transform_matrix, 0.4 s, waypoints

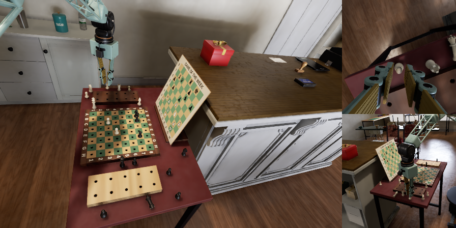R 956 -373 65, 0 0 -100, -49 -87 0, 23. Base. Camera 3 -395 662, 69 -32 -65, -27 -94 19
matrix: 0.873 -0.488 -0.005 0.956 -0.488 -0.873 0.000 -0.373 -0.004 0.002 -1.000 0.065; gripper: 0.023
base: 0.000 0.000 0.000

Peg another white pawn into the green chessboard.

matrix: 0.873 -0.488 -0.003 0.955 -0.488 -0.873 -0.001 -0.373 -0.002 0.002 -1.000 0.048; gripper: 0.021
